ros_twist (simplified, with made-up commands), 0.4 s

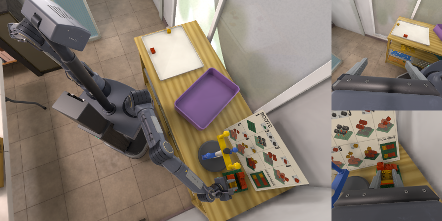R -117 -878 124, 52 -69 -51, -80 -60 -1, 30. L 216 422 317, 71 -34 -62, -43 -90 0, 110. Base. Camera -247 -487 1156, 33 13 -94, 43 -90 2

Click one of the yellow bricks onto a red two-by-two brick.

right_twist: {linear: {x: 0.016, y: -0.013, z: -0.016}, angular: {x: 0.01, y: 0.02, z: 0.03}}
right_gripper: {position: 0.001}
left_twist: {linear: {x: 0.000, y: 0.001, z: 0.000}, angular: {x: 0.00, y: 0.00, z: 0.00}}
left_gripper: {position: 0.110}
cmd_vel: {linear: {x: 0.000, y: 0.000}, angular: {z: 0.000}}
